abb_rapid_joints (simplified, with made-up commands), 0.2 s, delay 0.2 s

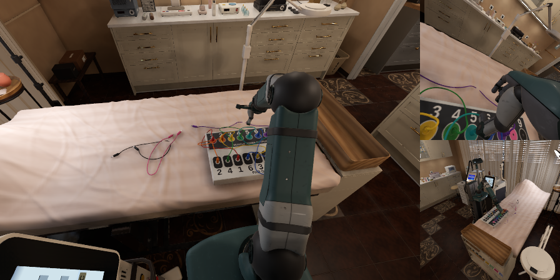R joints 19 39 95 8 11, 673 -192 144, 5 10 -99, 88 -47 0, 35, tips 15 12 111, 15 82 112, 6 44 74. Torso joints 620. Base. Head -12 49. Camera 16 156 798, 64 -14 -75, -21 -98 0
MoveAbsJ [19.3,39.5,95.0,8.1,10.7], v10, fine, tool0;
g_MoveTo 35.4;
Set_thumb [15.4,12.4,110.9];
Set_index [14.9,81.7,112.0];
Set_middle [6.4,43.8,74.0];
Set_torso [620.0];
Set_base [0.0,0.0,0.0];
Set_head [-12.3,48.9];

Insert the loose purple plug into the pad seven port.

MoveAbsJ [11.0,41.8,91.2,8.7,17.4], v300, fine, tool0;
g_MoveTo 35.6;
Set_thumb [14.9,13.2,111.5];
Set_index [15.0,82.2,111.9];
Set_middle [6.4,43.4,74.4];
